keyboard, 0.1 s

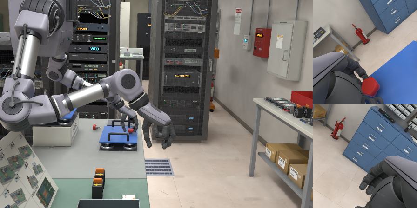R 17 367 1008, 0 100 0, 100 0 6, 31, tips 15 24 125, 22 69 125, 5 69 125, -11 40 66, -27 37 59. L -130 593 1847, 0 100 1, -100 0 1, 30, tips 30 -24 124, 24 -81 126, 5 -59 122, -12 -42 60, -27 -39 54. Base. Camera 668, 1 23 97, 100 -4 0

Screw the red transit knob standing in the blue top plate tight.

L> z24 thumb -4 -1 0 middle 0 -5 0 ring 0 0 2 little 0 0 2 B 0 0 -0.1
